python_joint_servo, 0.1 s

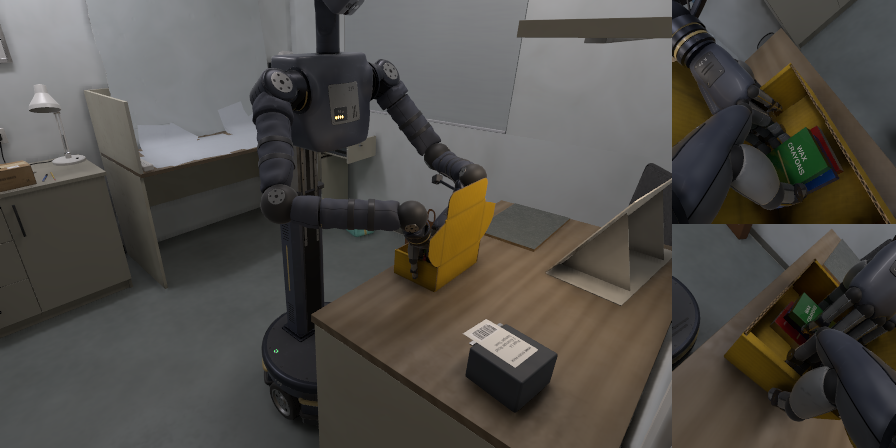R joints 39 29 -52 83 76 -73 -63, 493 -100 853, 2 -6 -100, -12 99 -6, 4, tips 16 32 124, 22 52 126, 4 50 123, -12 48 121, -27 88 110. L joints 36 19 -47 86 65 -74 -49, 488 13 875, 0 0 -100, -1 100 0, 51, tips 15 -9 125, 21 -75 125, 4 -75 125, -12 -75 122, -27 -71 109. Torso joints 787. Base. Camera 1002 -909 1442, -64 63 -43, 70 71 -1
right.servo_j([0.685, 0.511, -0.916, 1.450, 1.329, -1.272, -1.093])
right.gripper.move(0.004)
right.move_thumb(0.016, 0.032, 0.124)
right.move_index(0.022, 0.052, 0.126)
right.move_middle(0.004, 0.050, 0.123)
right.move_ring(-0.012, 0.048, 0.121)
right.move_little(-0.027, 0.088, 0.110)
left.servo_j([0.621, 0.326, -0.817, 1.501, 1.135, -1.285, -0.857])
left.gripper.move(0.051)
left.move_thumb(0.015, -0.009, 0.125)
left.move_index(0.021, -0.075, 0.125)
left.move_middle(0.004, -0.075, 0.125)
left.move_ring(-0.012, -0.075, 0.122)
left.move_little(-0.027, -0.071, 0.109)
torso.move(0.787)
base.move(0.000, 0.000, 0.000)

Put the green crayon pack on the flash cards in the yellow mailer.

right.servo_j([0.686, 0.510, -0.916, 1.448, 1.329, -1.272, -1.095])
right.gripper.move(0.000)
right.move_thumb(0.015, 0.041, 0.121)
right.move_index(0.021, 0.046, 0.123)
right.move_middle(0.004, 0.049, 0.122)
right.move_ring(-0.012, 0.047, 0.120)
right.move_little(-0.027, 0.089, 0.110)
left.servo_j([0.621, 0.326, -0.817, 1.500, 1.135, -1.284, -0.857])
left.gripper.move(0.036)
left.move_thumb(0.015, -0.016, 0.125)
left.move_index(0.021, -0.070, 0.125)
left.move_middle(0.004, -0.073, 0.125)
left.move_ring(-0.012, -0.073, 0.121)
